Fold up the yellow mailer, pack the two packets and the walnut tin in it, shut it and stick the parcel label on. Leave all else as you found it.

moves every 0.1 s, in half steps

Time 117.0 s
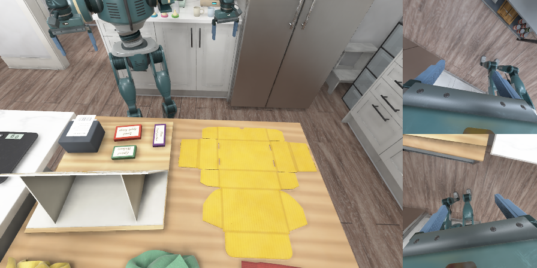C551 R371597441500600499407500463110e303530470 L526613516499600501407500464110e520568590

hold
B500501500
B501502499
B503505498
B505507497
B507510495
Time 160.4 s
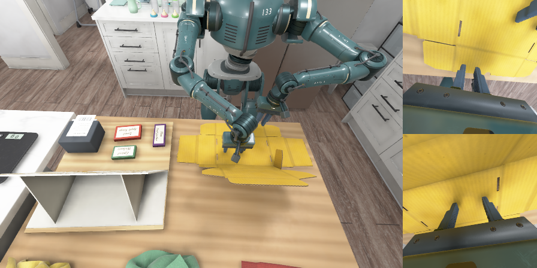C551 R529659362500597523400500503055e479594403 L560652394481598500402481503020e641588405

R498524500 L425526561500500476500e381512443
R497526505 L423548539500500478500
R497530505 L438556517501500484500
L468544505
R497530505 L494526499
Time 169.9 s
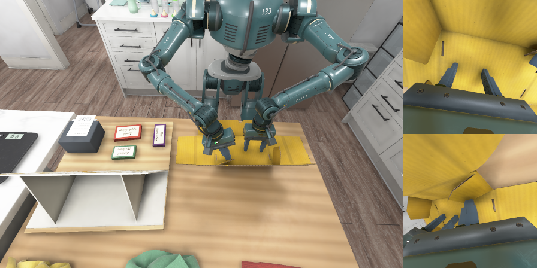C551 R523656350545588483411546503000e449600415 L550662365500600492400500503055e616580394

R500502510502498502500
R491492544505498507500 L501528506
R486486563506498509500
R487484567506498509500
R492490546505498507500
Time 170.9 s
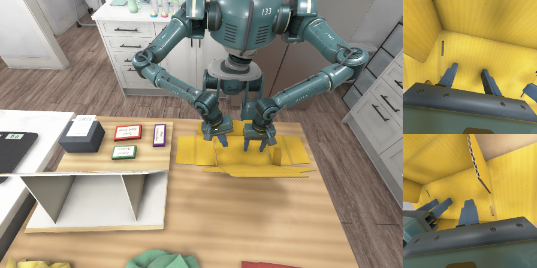C551 R521653364539591488408540503000e442597418 L550662365500600492400500503055e616580394

hold
R494502501
R467498520503494506500
R437494537504490511500
R417494534502492512500e446476538
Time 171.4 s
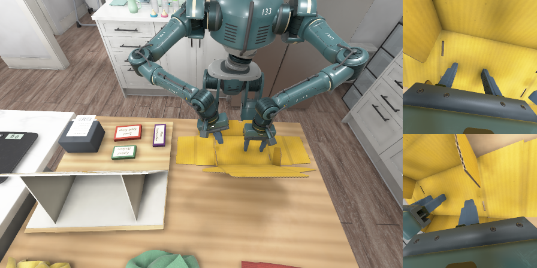C551 R514652369536593490407536500000e437596421 L550662365500600492400500503055e616580394

R411498525501496508500e445476544
R408500518501498504500
R409502515499500504500
R415504523
R427506537
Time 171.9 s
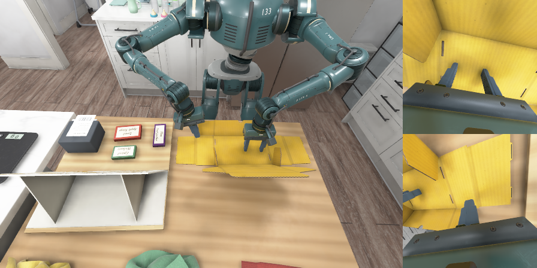C551 R492652375531594490405531498000e423591436 L550662365500600492400500503055e616580394

R455512560498502498500
R485516578495502497500
R509516580495502495500
R525516567494502491500
R551516528492504487500e497506509
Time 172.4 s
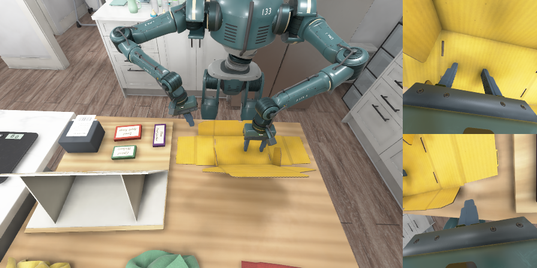C551 R487655394535592485406535498000e414590452 L550662365500600492400500503055e616580394

R569512488491504485500
R550500459492504489500
R517490446
R506482440
R514480441504498499500
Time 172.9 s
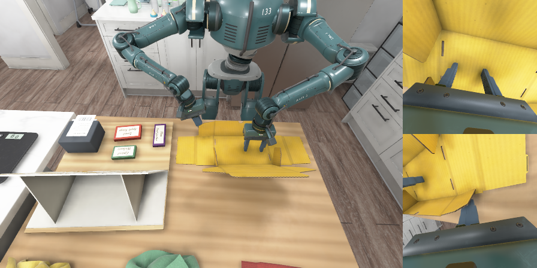C551 R497654385541589479409542499000e418593444 L550662365500600492400500503055e616580394

R535482443508496501500
R552486449510494500500
R563494463514494500500
R565504479514494500500e552504438
R564516497514494500500e549508451
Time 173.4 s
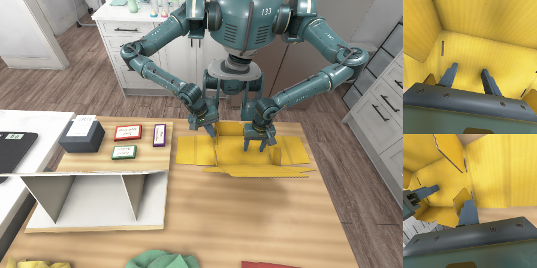C551 R511651375542590491409542498000e431595427 L550662365500600492400500503055e616580394

R559526510512494500500
R546528521510496500500
R533524525508496501500
R520516521
R510508511
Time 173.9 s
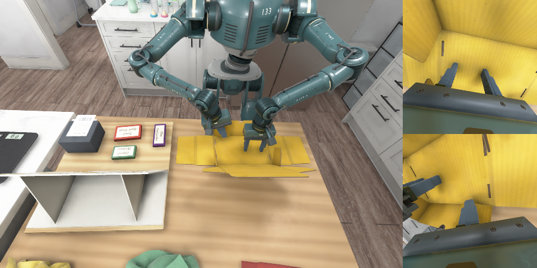C551 R522657380542591500409542498000e438598422 L550662365500600492400500503055e616580394

R502496486502500502500
R495484458501500506500
R492476442501500508500
R493474444499496508540
R489468461492478513540
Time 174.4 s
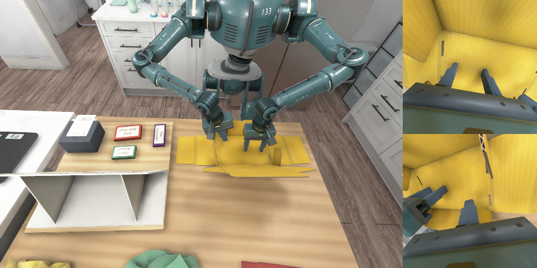C551 R521652370537593501407537497001e443596417 L550662365500600492400500503055e616580394

R485460480485458521540
R482460487485446521540
R480464487487444518540e511462484
R482472489488444514540e510466486
R484476490490442512540
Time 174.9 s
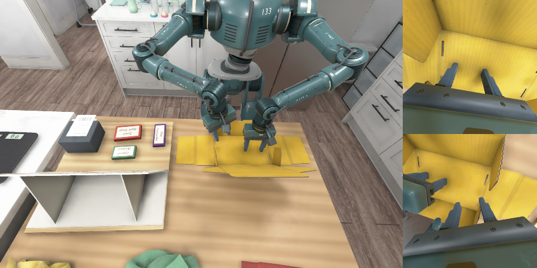C551 R517642367520598501415518451046e447586412 L550662365500600492400500503055e616580394

R482478491492440512540
R482480491494440511540
R484484490494440511540
R484486490492440512537
R482488489492440512500
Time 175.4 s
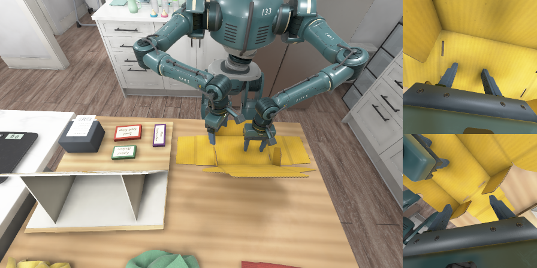C551 R512636365508600501454505411091e449582410 L550662365500600492400500503055e616580394

R482492489496440511500
R484502489498440511500e507486495
R488512488497444509500e504488497
R492512491499466504500e504496497
Re502504500
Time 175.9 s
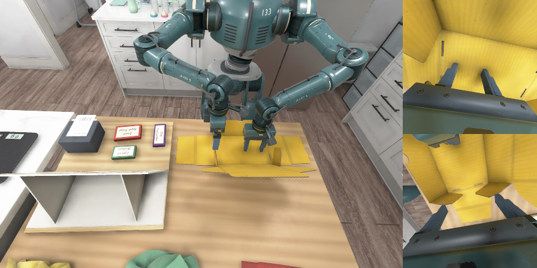C551 R508636363500600499501499400110e450579409 L550662365500600492400500503055e616580394

R500502498
hold
hold
hold
R499504496
R499504494
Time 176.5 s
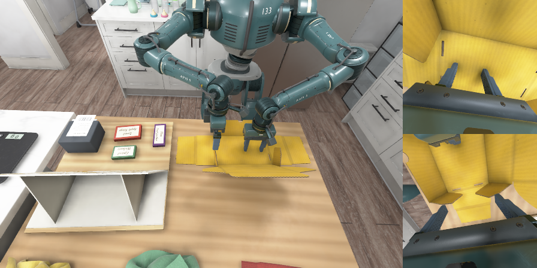C551 R508637363500600500501500400110e450580409 L550662365500600492400500503055e616579394

hold
hold
hold
R504518499500504500500
R506532499500506500487
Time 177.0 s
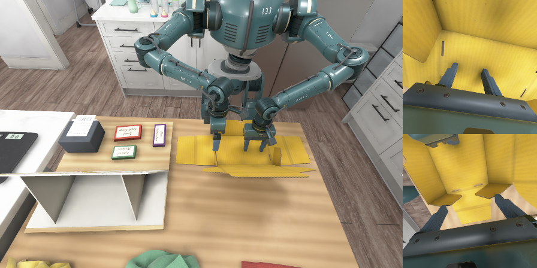C551 R509638363500600499500499400110e450580409 L550662365500600492400500503055e616579394

R504528499502504500500
R500516498502502500479
R498518500
R498518500502500502481
R498520502
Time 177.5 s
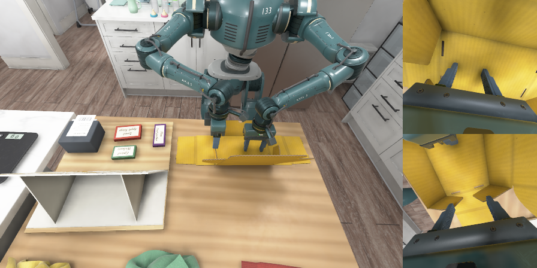C551 R509641363499600499498499400069e451582409 L550662365500600492400500503055e616579394

R498522502502500500482
R498522502
R498522502504500499483
R498524502
R498524502502500502483
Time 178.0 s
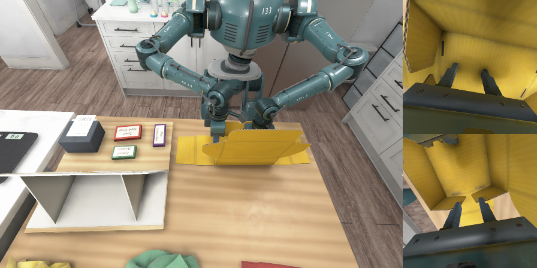C551 R509643364500600499497499400040e450583409 L550662365500600492400500503055e616579394

R498528502
R498528502502500500483
R498530502
R498526500 L501524506
R498524500 L500508502
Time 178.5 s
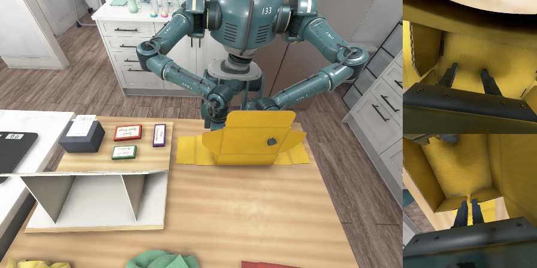C551 R509646364500600498497498400011e450585410 L550662365500600491400500503055e616579394

R498522502504500499515 L500484500502500500460
R496518503 L499440506503498504460
R496516503 L503402516501494508460
R496522503 L528402520501494506460
R498522502502500502500 L554420519501496504463
